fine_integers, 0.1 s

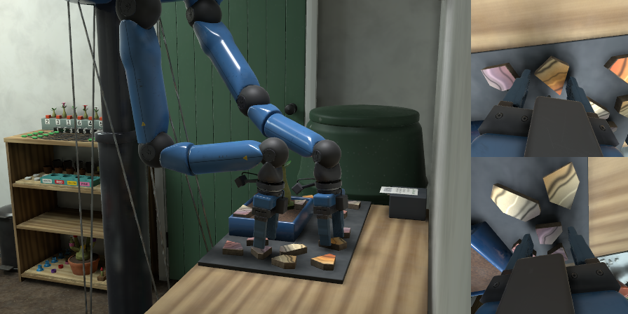R 413 -222 60, -10 1 -100, -10 -100 0, 65. L 562 -94 37, 9 -3 -100, -29 -96 0, 67. Base. Camera 782 -1490 546, -32 92 -20, 94 33 -1
41263,-22171,6020,-31329,1562,1563,6512,56151,-9436,3655,30884,-4575,1522,6709,0,0,0

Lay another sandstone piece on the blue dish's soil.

41252,-22169,6023,-31326,1563,1565,6512,56153,-9436,3656,30889,-4576,1504,2709,-20,-12,-2
